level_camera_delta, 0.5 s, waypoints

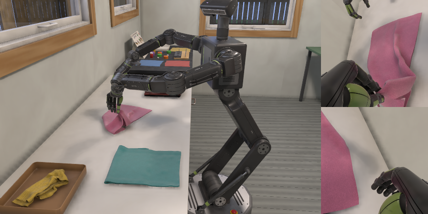R -267 600 1838, -3 100 4, -84 -1 -54, 54, tips 15 12 124, 21 81 126, 4 81 125, -13 82 122, -28 84 109. L -237 606 1435, -10 99 -3, 28 0 -96, 0, tips 19 -39 125, 21 -54 127, 4 -47 125, -13 -47 122, -28 -49 110. Base. Camera 1534, 0 38 93, 100 0 0

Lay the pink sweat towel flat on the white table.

R481539486500500501501t500500500i500500500m500501500r500500501l500501500 L506553489500500500501t502461479i497524488m502511494r500500500l500499500 B500500500
